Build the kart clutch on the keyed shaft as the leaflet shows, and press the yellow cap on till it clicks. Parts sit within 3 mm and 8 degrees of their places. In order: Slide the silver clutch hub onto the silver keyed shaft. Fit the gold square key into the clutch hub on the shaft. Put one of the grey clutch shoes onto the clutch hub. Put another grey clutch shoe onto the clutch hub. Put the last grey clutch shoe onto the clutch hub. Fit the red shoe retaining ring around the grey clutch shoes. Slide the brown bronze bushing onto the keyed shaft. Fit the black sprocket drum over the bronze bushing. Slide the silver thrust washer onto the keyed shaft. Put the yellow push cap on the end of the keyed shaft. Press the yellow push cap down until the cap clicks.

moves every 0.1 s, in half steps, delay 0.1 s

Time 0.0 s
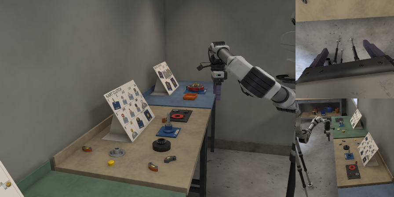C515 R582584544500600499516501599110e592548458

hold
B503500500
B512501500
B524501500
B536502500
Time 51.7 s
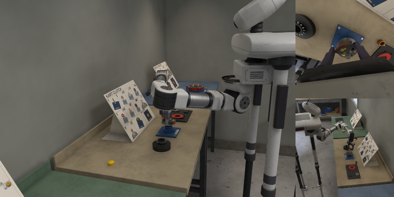C515 R518622583500600499468501595063e514569494

R498504499
hold
hold
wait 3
R500508500
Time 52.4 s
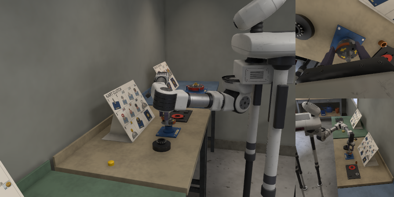C515 R518623583500600499468501595063e514570493

R500516500500498500500
R500518500
R501518498
R501518498500496500500
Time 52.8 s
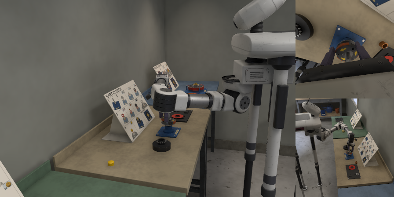C515 R518626583500600499468501595063e514571493

R500516500502492501500
R502512501500492500500
R500510500500494500500
R500504500500496500500
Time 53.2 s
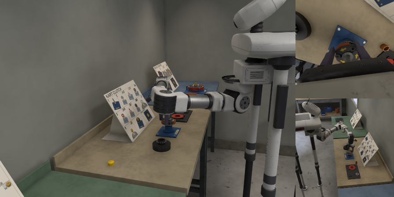C515 R518630583500600500463500593063e514573493

hold
R500500500
hold
R500500500500500500510
R500500500500500500506
hold
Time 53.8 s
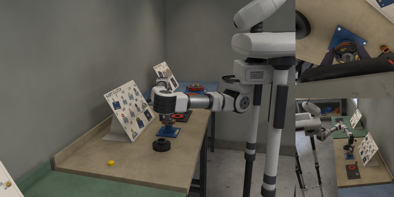C515 R518630583500600500462500592063e514573493

hold
R500498500
R500482500
R500462500
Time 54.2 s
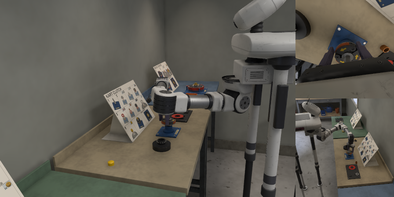C515 R518630583500600500462500592069e514573493

R501440503500502500500
R505426509500504500500
R516436532500512500500
R527458560500520500527
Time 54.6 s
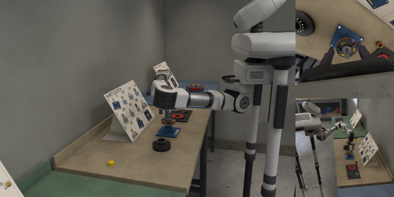C515 R518618584500600500463500593069e515567494

R536484586500528500500
R542504601500534500500
R547518605500536500500
R548524608500536500500
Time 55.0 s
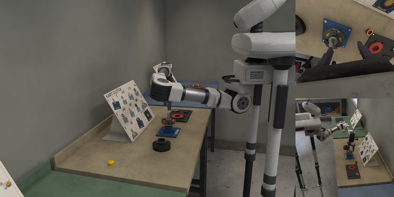C515 R527614604500600500486500599090e510564519

R548528608502536501500
R547532605502536501500
R544536602502536501500
R540542595500532500500
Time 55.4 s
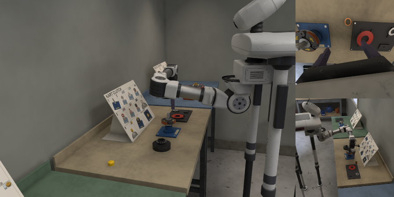C515 R537620627500600499513501599096e512567544

R533548578500526500500
R525552559503520499500
R516556537503512499500
R508560520502506501500
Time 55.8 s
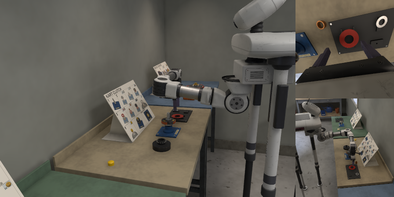C515 R543629642500600499530501595096e516572556

R503548508
R502532501
R500514500
R498504499
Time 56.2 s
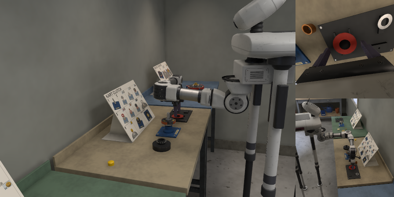C515 R545640644500600500533500594096e516577559

hold
hold
hold
R500508500
R500516500
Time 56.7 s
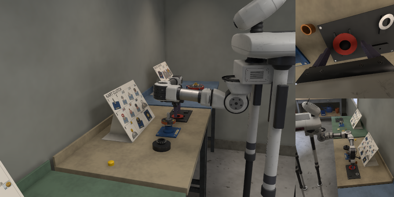C515 R545640644500600500533500595096e516577559

R500518500
R500512500
R500506500
hold
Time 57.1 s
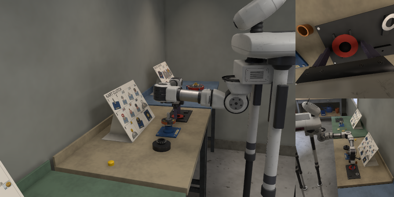C515 R544644644500600500533500595096e516579559

hold
R500500500500500500472
hold
hold
hold
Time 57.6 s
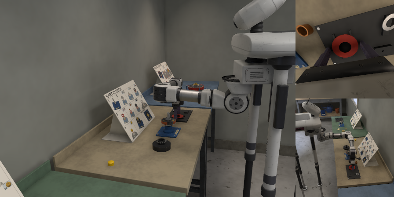C515 R544644644500600500533500595084e516579559

hold
hold
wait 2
R499484497
R498466490
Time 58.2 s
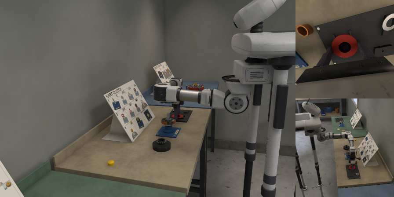C515 R545643644500600500533500595079e516579559

R493448474499500497500e491482473
R485438457e485480457
R476434439499500497500
R473436427497500496500
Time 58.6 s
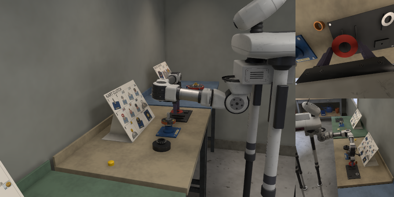C515 R542631637501600500533500595079e514575553

R470442414498500495500
R468444406498502495500
R465446403496500494500
R465446403
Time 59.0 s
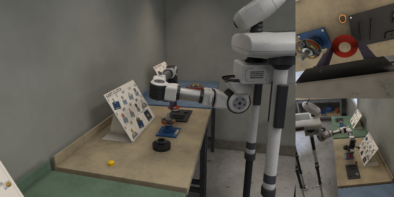C515 R536619618504600499533499594079e510569535

R466450401497500496500
R466458401496500494500
R469474409e517474406
R471492422497500496500e521472417
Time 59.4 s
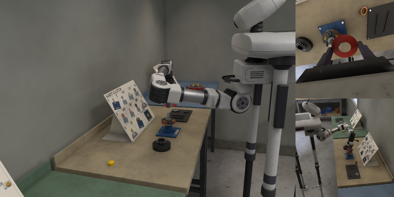C515 R528609597508600498533500595079e510566513

R480522446e513500442
R488550470499500497500e502528468
R495564488e498532486
R499562497
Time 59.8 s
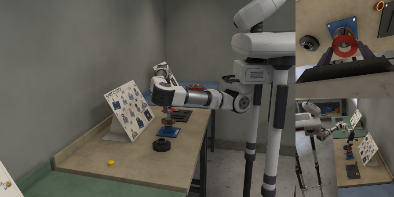C515 R524615586510599497533500595079e513566500

R501548498
R500528500
R500514500
hold
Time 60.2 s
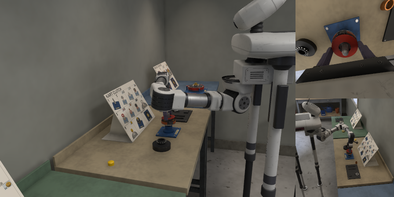C515 R524624586510599497533500595079e513571499

hold
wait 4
R499502502
R499506502
R499510502
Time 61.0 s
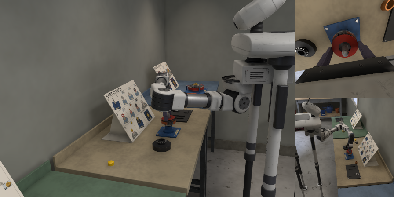C515 R524625586510599497533500595079e512571499

R500508500
R501504498
R504502497500500504500
R503504499505500513500
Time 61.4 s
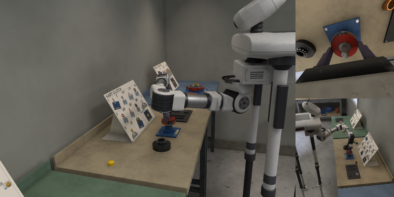C515 R525627586510599497533500595079e512572499

R502504501507500517500
R502502501505500512500
hold
hold
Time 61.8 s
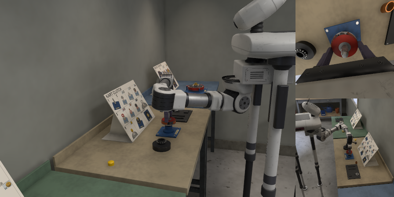C515 R525627586500600500533500595079e513570497

R500500500500500500510
R500500500500500500509
hold
hold
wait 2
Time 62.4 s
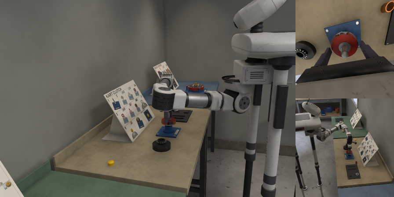C515 R525627586500600500533500595088e513570497

R500498500
R500484500
R500464500
R500440504
R498428517
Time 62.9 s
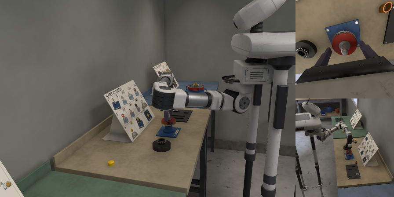C515 R525623586500600500533500595088e513569497

R495448547
R493480579500500500460
R491512600500500500460
R489534608500500500460
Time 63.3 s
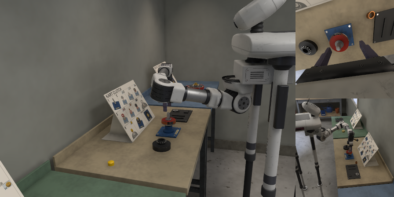C515 R524613596500600500533500595088e512563507

R489548608
R490554602502500501472
R493560583
R494564562
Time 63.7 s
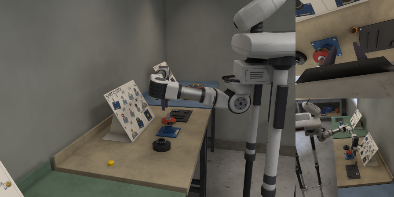C515 R522622619500600499533500595048e510567530

R495566538
R498564519
R498550508
R499532502
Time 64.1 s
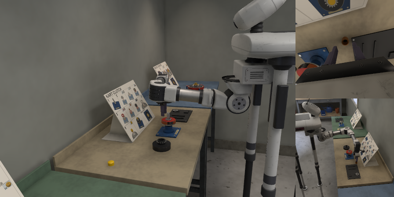C515 R521635628500600500533500595046e510574539

R500514500
hold
R500500500
hold
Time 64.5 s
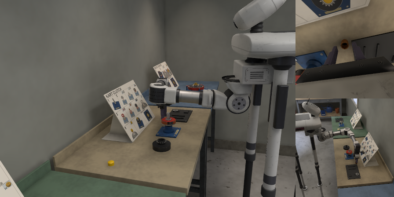C515 R521640629500600500533500594046e510576540

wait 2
R500514500
R499526502
R499528502
R498522499
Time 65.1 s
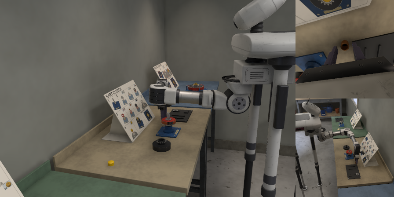C515 R521643629500600500533500594046e510578540

R498512499
R500504500
hold
R500502500498500499470
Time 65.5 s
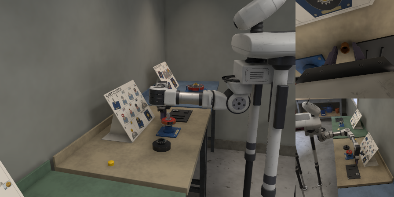C515 R520645629500600500533500594046e510578540

hold
R500502500500500500500
hold
hold
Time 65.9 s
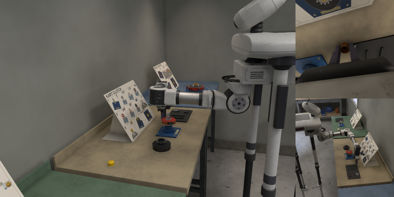C515 R521645629500600500533500594026e510579540

hold
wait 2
R500486496
R501468489
R503446475
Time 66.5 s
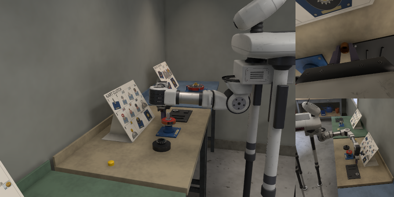C515 R520644629500600500533500594026e510578540

R504434455
R505426436
R507424421
R509426413
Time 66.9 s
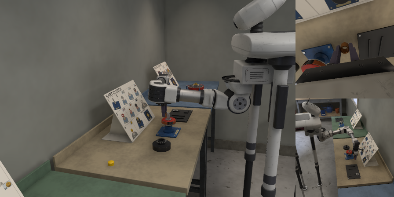C515 R521631619500600500533500594026e510571530

R508428410
R509432409
R510440411
R507464421
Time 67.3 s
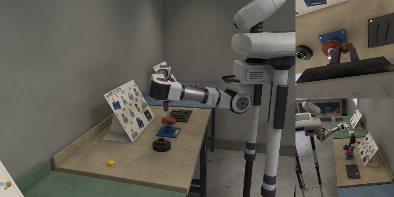C515 R523615600500600501533500594026e512563511

R506490436
R503510462
R501518485
R501514498
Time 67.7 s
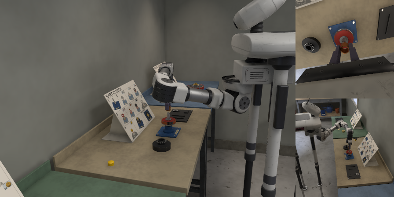C515 R525612587500600500533500595026e515562498

hold
hold
hold
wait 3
R498504499
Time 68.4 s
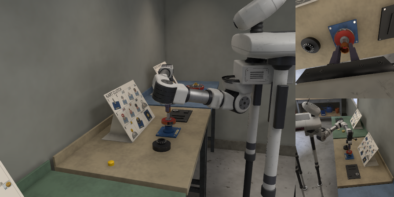C515 R525613586500600500533500595026e514563497

R497510501
R499514502
R500514500
R500514500
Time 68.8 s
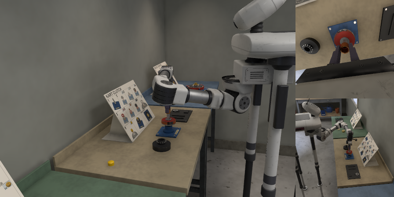C515 R524616587500600500533500595026e514563497

R500516500
R500524500
R500530500
R500528500
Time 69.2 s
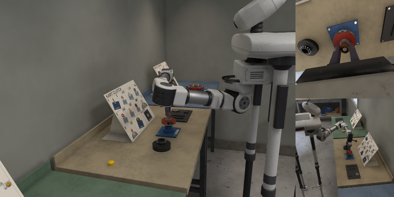C515 R524620586500600500533500595026e514565497

R500520500
R500510500
hold
hold
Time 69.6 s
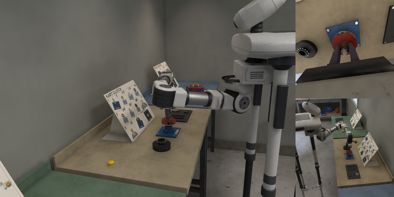C515 R524624586500600500533500595026e514568497

R500500500
R500500500500500500512
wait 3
R500498500
R500482500
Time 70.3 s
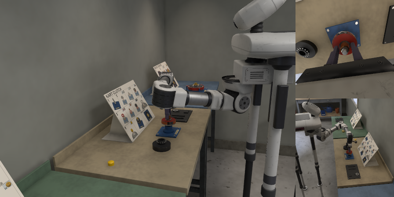C515 R524624586500600500533500595038e513568497

R500462500
R498440499
R498426495
R493432472
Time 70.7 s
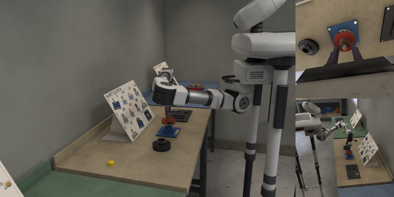C515 R524616586500600500533500594038e514564497

R487452445500500500540
R478486418500500500540
R473516400500500500540
R470534392500500500540
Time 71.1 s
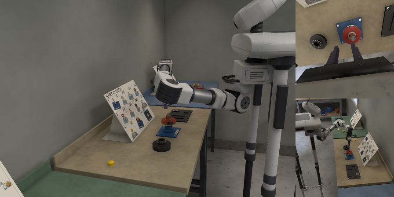C515 R522606575500600500533500595038e519561486

R470542392500500500540
R472550397498500499540
R475554405497500501532
R480556423
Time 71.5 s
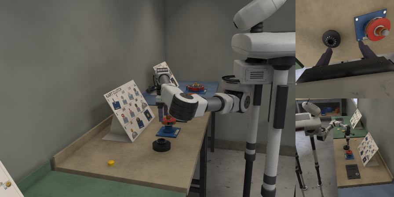C515 R515615552501600501533499595090e531571464

R484558441
R491562464
R495562482
R497548492
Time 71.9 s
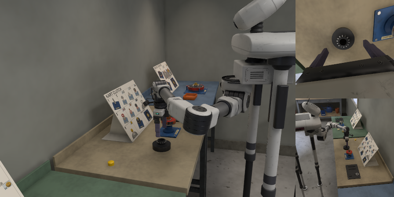C515 R512630538500600500533500594110e541582454

R499530497500500500500
R500514500
hold
hold
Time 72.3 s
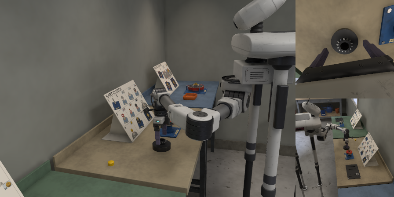C515 R512635538500600500533500594110e541584453

R500500500
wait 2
R500512500
R500526500
R500538500e504530497
R500542500e502528501
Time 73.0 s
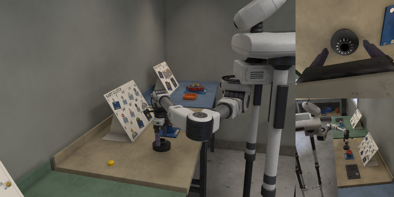C515 R512638538500600500533500594110e541585453

R500536500e503520499
R500524500
R500510500
hold
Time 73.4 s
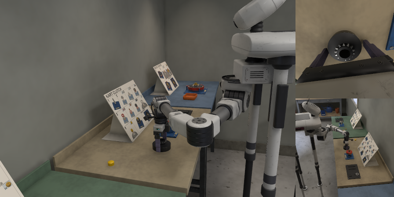C515 R512646538500600500533500594110e542590453

hold
R500500500500500500470
hold
hold
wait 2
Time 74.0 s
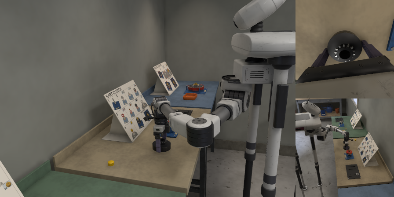C515 R512646538500600500533500594095e542590453

hold
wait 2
R501484503
R501466507
R506446521
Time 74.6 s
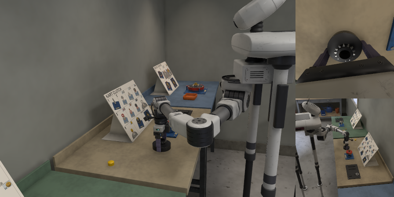C515 R512645538500600500533500594095e542590453

R511430537
R514422554
R519422567500502500500
R522424578
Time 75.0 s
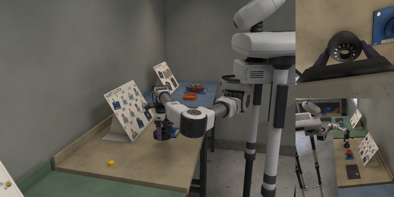C515 R514631545500600500533500594095e535582459

R523426585
R522428587
R524430587501502498500
R524434587
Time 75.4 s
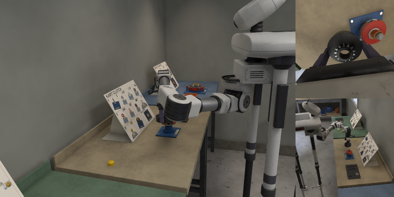C515 R518615563500600499534501594095e523571475

R525442586500502500500
R521470575
R517504562
R509538536
